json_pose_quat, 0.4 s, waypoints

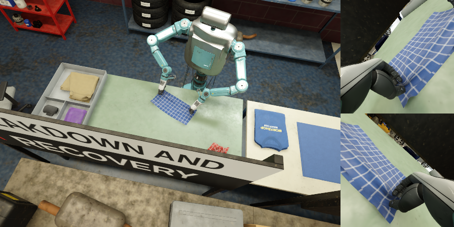R 493 -194 20, 5 1 -100, 100 5 5, 14, tips 15 32 125, 21 61 126, 4 61 126. L 516 140 21, 6 -2 -100, -97 25 -6, 13, tips 16 -33 124, 21 -60 125, 4 -60 125. Base. Camera 1387 332 1585, -42 -20 -89, -51 86 5
{"right": {"position": [0.493, -0.194, 0.020], "rotation": [0.017, 0.689, 0.725, 0.021], "gripper": 0.014, "thumb": [0.015, 0.032, 0.125], "index": [0.021, 0.061, 0.126], "middle": [0.004, 0.061, 0.126]}, "left": {"position": [0.516, 0.140, 0.021], "rotation": [0.017, -0.611, 0.791, -0.024], "gripper": 0.013, "thumb": [0.016, -0.033, 0.124], "index": [0.021, -0.060, 0.125], "middle": [0.004, -0.060, 0.125]}, "base": [0.000, 0.000, 0.000]}

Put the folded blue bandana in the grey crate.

{"right": {"position": [0.487, -0.194, 0.021], "rotation": [0.013, 0.689, 0.725, 0.016], "gripper": 0.026, "thumb": [0.015, 0.027, 0.125], "index": [0.021, 0.067, 0.125], "middle": [0.004, 0.067, 0.125]}, "left": {"position": [0.510, 0.141, 0.022], "rotation": [0.013, -0.611, 0.792, -0.017], "gripper": 0.026, "thumb": [0.015, -0.026, 0.124], "index": [0.021, -0.067, 0.125], "middle": [0.004, -0.068, 0.125]}}
